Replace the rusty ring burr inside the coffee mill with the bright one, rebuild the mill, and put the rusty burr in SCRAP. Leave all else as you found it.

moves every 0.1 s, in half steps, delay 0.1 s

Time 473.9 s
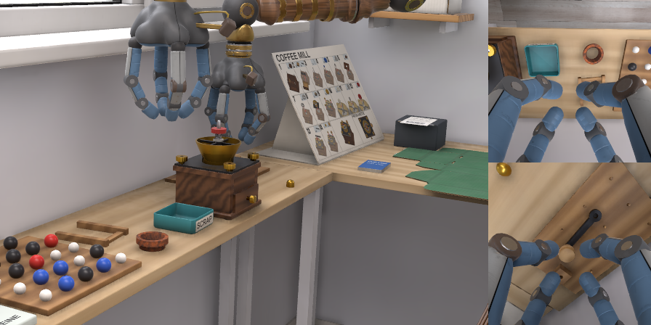C513 R494594708500600500416500555044t500468679i531500679m500532679r469500679e593508738 L464559590500600500532500405031t500525678i525500678m500475679r475500679e489441500

R503502508
hold
hold
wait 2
R503498499
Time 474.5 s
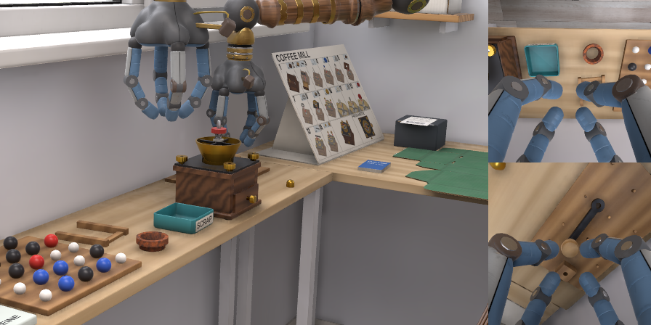C513 R494594708500600500417500555044t500468679i531500679m500532679r469500679e593508738 L464559590500600500532500405031t500525678i525500678m500475679r475500679e489441500

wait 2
R502520496500498500500
R503540495500496500500
R502540496e489504490
R502532501e489500495
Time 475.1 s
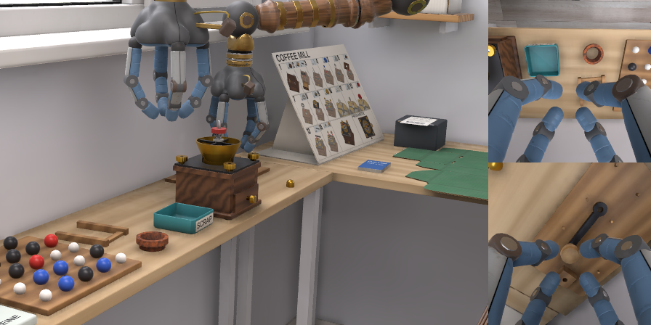C513 R494600708500600500416500554044t500468679i531500679m500532679r469500679e592509736 L464559590500600500532500405031t500525678i525500678m500475679r475500679e489441500

R502528501
R502524501
R502514501
hold
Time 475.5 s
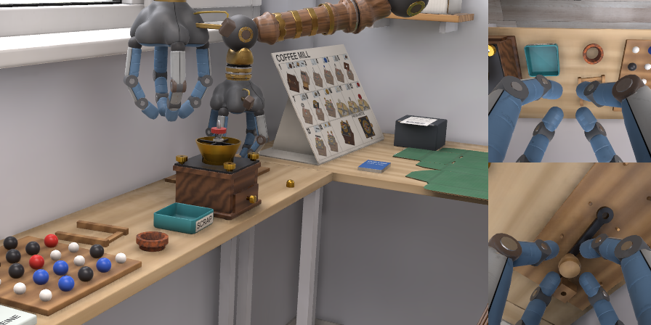C513 R494606708500600500416500554044t500468679i531500679m500532679r469500679e592510735 L464559590500600500532500405031t500525678i525500678m500475679r475500679e489441500

hold
hold
Rt500505500i494500500m500496500r506500500
hold
Rt500505500i494500500m500496500r506500500
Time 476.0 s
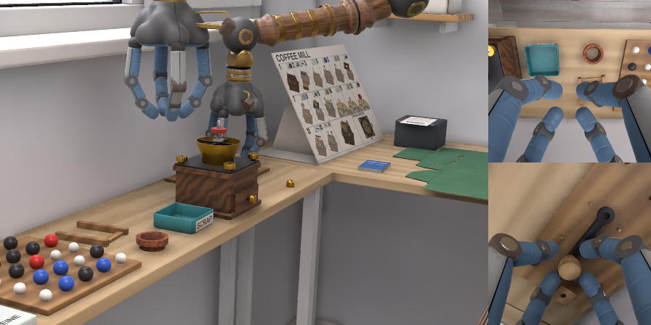C513 R494607708500600500416500554038t500472679i528500679m500529679r472500679e592510735 L464559590500600500532500405031t500525678i525500678m500475679r475500679e489441500

Rt500505500i494500499m500495500r506500499
Rt500505500i494500499m500495500r506500499
Rt500505500i494500500m500495500r506500500
Rt500505500i495500500m500495500r505500500
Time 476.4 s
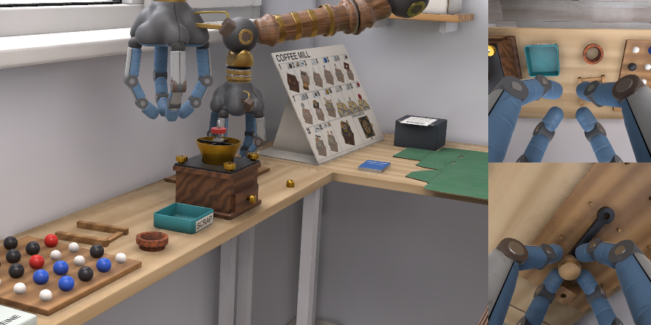C513 R494607708500600500416500554027t500478679i522500679m500524679r478500679e592510735 L464559590500600500532500405031t500525678i525500678m500475679r475500679e489441500

Rt500505500i500501500m500495500r499500500
Rt500501500i497500499m500499500r503500499
Rt500507495i487500493m500489494r514500493
Rt500514491i476500486m500479487r525500486
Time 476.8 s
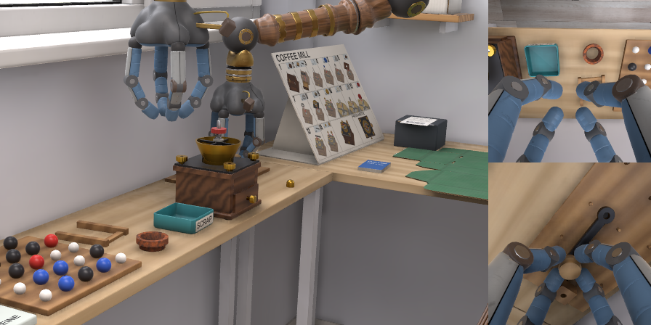C513 R494607708500600500416500554023t500480679i521500679m500522679r479500680e592510735 L464559590500600500532500405031t500525678i525500678m500475679r475500679e489441500

Rt500520487i469500480m500471481r531500480
Rt500519489i470500481m499473483r530500481
Rr529500482
hold
